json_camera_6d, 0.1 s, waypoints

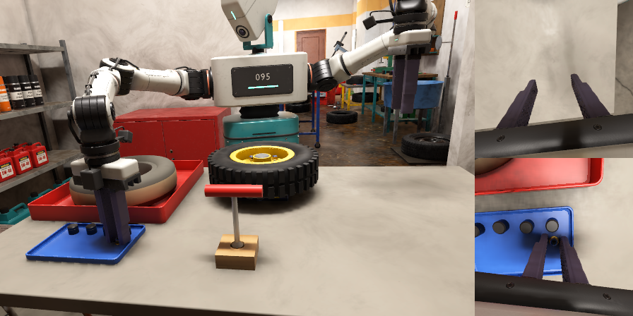R -249 163 643, 6 96 29, 93 5 -37, 22. L 396 -125 742, 6 95 29, 16 -30 94, 62. Base. Camera 1197, -6 -96 -29
{"right": {"position": [-0.249, 0.163, 0.643], "rotation": [0.370, -0.290, 0.882, 0.927, 0.053, -0.372], "gripper": 0.022}, "left": {"position": [0.396, -0.125, 0.742], "rotation": [-0.985, 0.010, 0.173, 0.162, -0.298, 0.941], "gripper": 0.062}, "base": [0.000, 0.000, 0.000]}

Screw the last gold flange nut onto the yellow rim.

{"right": {"position": [-0.249, 0.163, 0.642], "rotation": [0.371, -0.290, 0.882, 0.927, 0.053, -0.372], "gripper": 0.008}, "left": {"position": [0.396, -0.125, 0.742], "rotation": [-0.983, 0.006, 0.182, 0.172, -0.296, 0.939], "gripper": 0.062}, "base": [0.000, 0.000, 0.000]}
